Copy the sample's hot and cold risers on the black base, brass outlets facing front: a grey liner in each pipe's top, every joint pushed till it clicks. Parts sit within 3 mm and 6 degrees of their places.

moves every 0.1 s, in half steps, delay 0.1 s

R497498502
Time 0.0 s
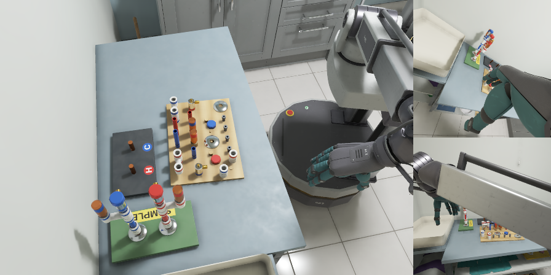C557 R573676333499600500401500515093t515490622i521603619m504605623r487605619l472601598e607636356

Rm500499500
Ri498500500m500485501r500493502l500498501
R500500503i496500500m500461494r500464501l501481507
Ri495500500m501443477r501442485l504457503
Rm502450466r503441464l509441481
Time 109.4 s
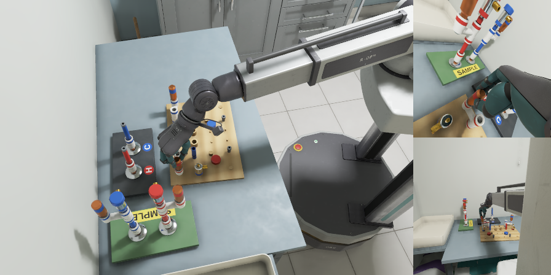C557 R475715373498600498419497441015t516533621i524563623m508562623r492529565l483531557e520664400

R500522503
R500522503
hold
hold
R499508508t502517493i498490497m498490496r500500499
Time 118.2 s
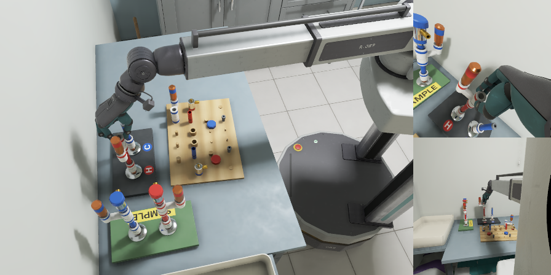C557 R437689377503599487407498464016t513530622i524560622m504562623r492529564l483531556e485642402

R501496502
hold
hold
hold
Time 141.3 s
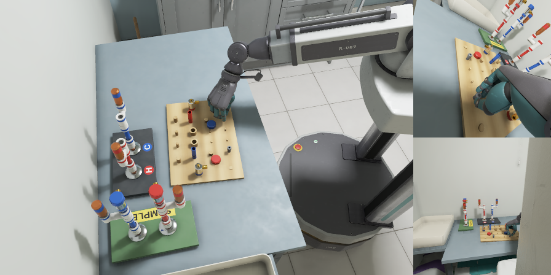C557 R513736430500600500444500417008t515536623i524561622m506557623r492532578l482532570e549679452

Rt501510497m500495499l502499496
Ri500496499r500499496
R498496501m500495498r500499496l501499496
R498480501r500499496l501499496
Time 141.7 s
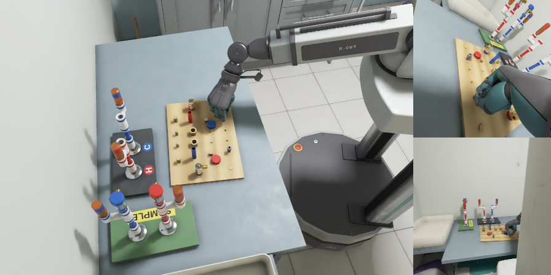C557 R513736430500600500444500417006t515538622i524562623m507556623r492530574l483531566e549679452

R496462501t500506497i499497499r500499496l501499496
R477446500500502500500t500505498m499499499r500499496l501500497
R456438499500506500500i499495499m500501500r500499496
R434440501500510500500
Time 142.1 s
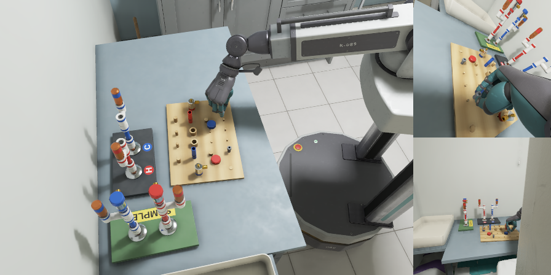C557 R508725429500600500442500418004t515539621i524563623m506553622r492529569l483530561e546671451

R422448501500512500500t501505498r500500497
R417452502500514500500m500499500
R419454500500514503500l500501500
R423472499500514503500r499500497
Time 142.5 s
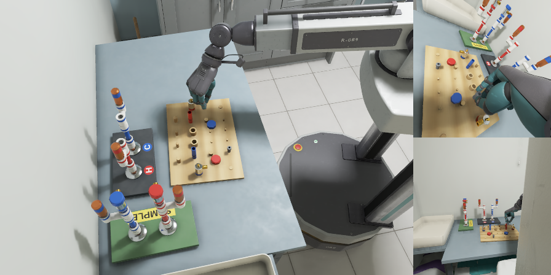C557 R492714429500600500435500424004t515539621i524563623m506554622r492529568l483531560e532662450

R432492500500512500500
R460516501
R486530501
R498524501
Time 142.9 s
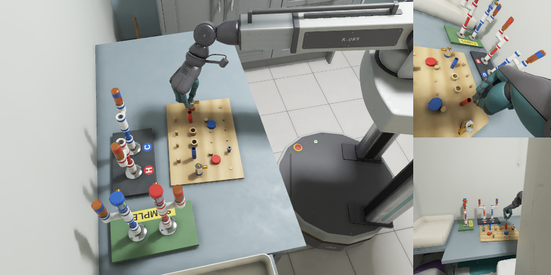C557 R482716429501600500431500428004t515539621i524563623m506553622r492529567l483531559e523664450

hold
hold
Rt502504499l501500501
R501500502498500501500
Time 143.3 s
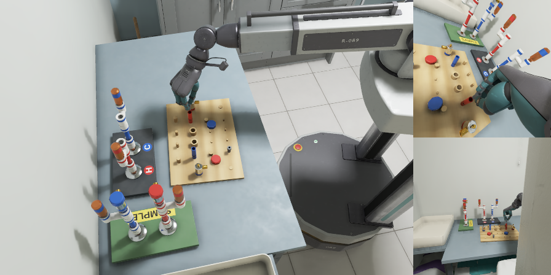C557 R482717429500600500431500428004t515539621i524563623m506553622r492529567l483531559e524665450

R501502504495500504500
R502508506489500506500
R503514508488500507500
R503520508489500506500
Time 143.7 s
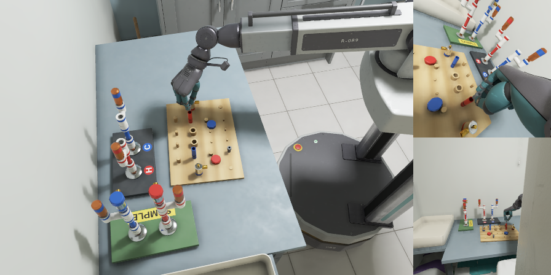C557 R483719429496600494431493428004t516539622i524563623m506553622r492529567l483531559e526668452

R502522506492500503500
R500518503
R498512501
hold
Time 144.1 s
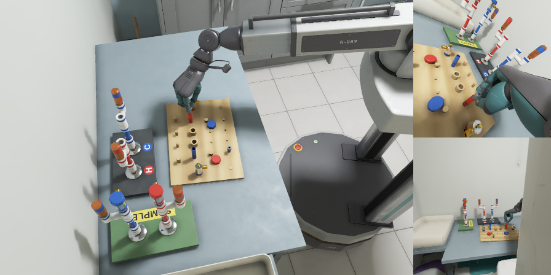C557 R483722430495599491431490428004t516539622i524563623m506553622r492529567l483531559e527672454

hold
hold
R498514501
R498526501
R500520500
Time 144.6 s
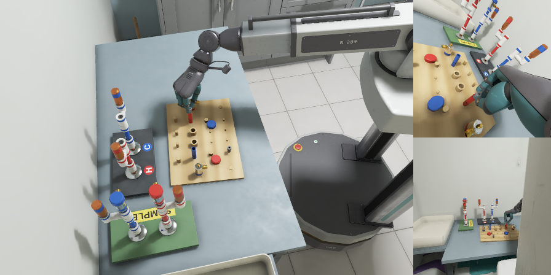C557 R483724430495599491431490428004t516539622i524563623m506553622r492529567l483531559e526674454

hold
hold
hold
Rt500504499i499496499r500500499
